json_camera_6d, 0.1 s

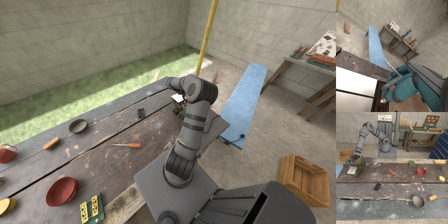R 145 -98 839, 10 57 82, 98 -20 2, 27, tips 12 20 105, 19 59 106, 5 59 105. Base. Head -38 52. Camera 1560, 0 -62 -78
{"arm": {"position": [0.145, -0.098, 0.839], "rotation": [-0.174, -0.798, 0.576, 0.979, -0.201, 0.018], "gripper": 0.027, "thumb": [0.012, 0.020, 0.105], "index": [0.019, 0.059, 0.106], "middle": [0.005, 0.059, 0.105]}, "base": [0.000, 0.000, 0.000], "head": [-0.669, 0.899]}

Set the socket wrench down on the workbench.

{"arm": {"position": [0.146, -0.107, 0.825], "rotation": [-0.173, -0.788, 0.591, 0.983, -0.173, 0.056], "gripper": 0.040, "thumb": [0.013, 0.011, 0.105], "index": [0.020, 0.068, 0.106], "middle": [0.005, 0.068, 0.105]}, "base": [0.000, 0.000, 0.000], "head": [-0.667, 0.899]}
